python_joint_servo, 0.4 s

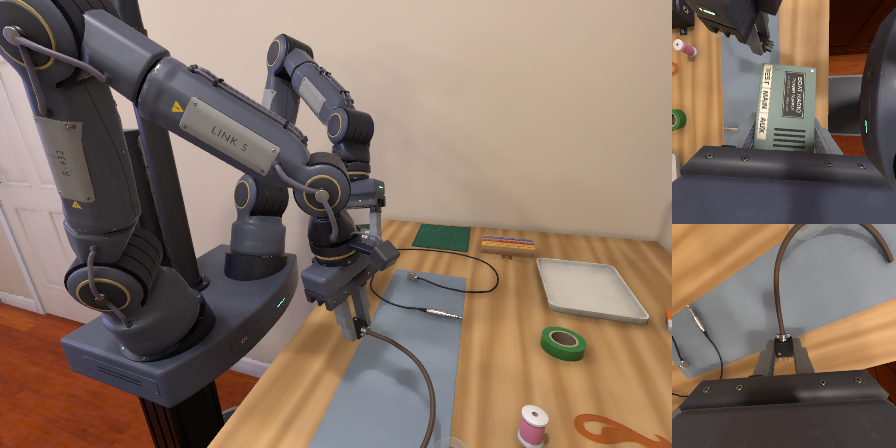R joints -28 22 -13 111 -14 45 45, 428 -115 91, 13 11 -99, -35 -93 -15, 24. L joints -21 13 7 116 -6 44 114, 376 32 145, 13 -36 -92, -98 8 -17, 71. Torso joints 524. Base. Camera 580 -518 413, -37 86 -35, 92 38 -5
right.servo_j([-0.487, 0.376, -0.230, 1.936, -0.251, 0.793, 0.790])
right.gripper.move(0.024)
left.servo_j([-0.366, 0.226, 0.119, 2.021, -0.104, 0.771, 1.982])
left.gripper.move(0.071)
torso.move(0.524)
base.move(0.000, 0.000, 0.000)

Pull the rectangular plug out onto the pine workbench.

right.servo_j([-0.488, 0.538, -0.244, 1.980, -0.244, 0.786, 0.862])
right.gripper.move(0.000)
left.servo_j([-0.342, 0.119, 0.093, 2.119, -0.053, 0.746, 2.061])
left.gripper.move(0.061)
